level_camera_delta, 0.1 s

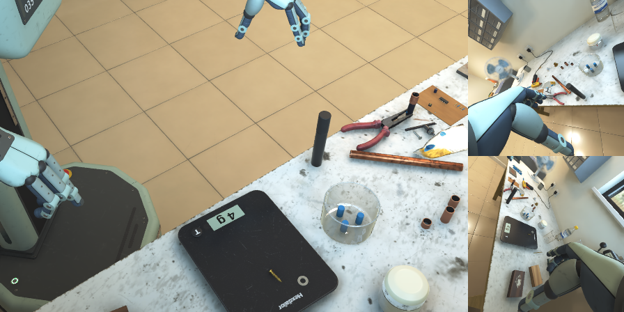R -225 480 367, 0 100 0, 99 0 -14, 69, tips 13 -10 103, 14 89 104, 4 54 94, -11 56 97. L 61 506 709, 0 100 0, -99 0 14, 81, tips 13 10 103, 18 -89 104, 3 -89 105, -11 -90 102. Camera 733, 0 75 67, 100 0 0

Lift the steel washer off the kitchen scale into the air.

R500500500500500500492t500500500i499500500m502482471r502478459 L500500500500500500500
